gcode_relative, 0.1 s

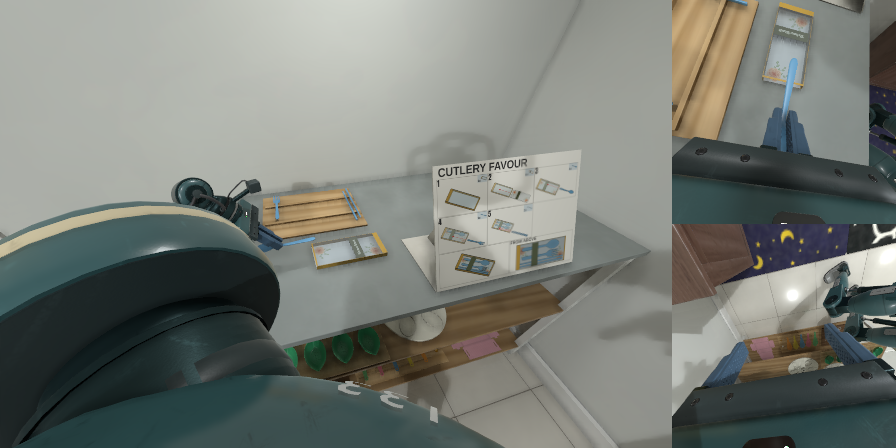R 286 -481 166, 8 16 -98, -87 49 1, 107. L 266 447 90, 55 -33 -77, -52 -86 0, 8. Base. Head 45 40. Camera 89 60 485, 54 54 -64, 71 -71 0

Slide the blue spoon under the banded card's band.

T2 G91 G1 X-6.2 Y-2.5 Z-15.8 A0.5 B0.9 C0.1 S0.3
